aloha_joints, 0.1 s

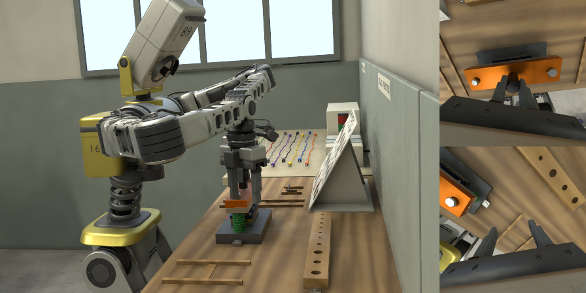R joints 96 56 -87 127 -82 95 19, 340 -190 156, 0 0 -100, 80 -60 0, 65. L joints 108 21 -97 122 -76 81 77, 298 25 153, -1 0 -100, -37 -93 0, 24. Torso joints 413. Base. Camera 564 -1435 485, -21 96 -16, 98 21 -7
[1.886, 0.362, -1.696, 2.122, -1.318, 1.413, 1.342, 0.22, 1.679, 0.975, -1.510, 2.224, -1.431, 1.650, 0.327, 0.59, 0.413, 0.000, 0.000, 0.000]

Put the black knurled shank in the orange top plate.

[1.841, 0.361, -1.650, 2.123, -1.343, 1.460, 0.844, 0.01, 1.679, 0.976, -1.510, 2.226, -1.431, 1.650, 0.327, 0.59, 0.414, 0.000, 0.000, 0.000]
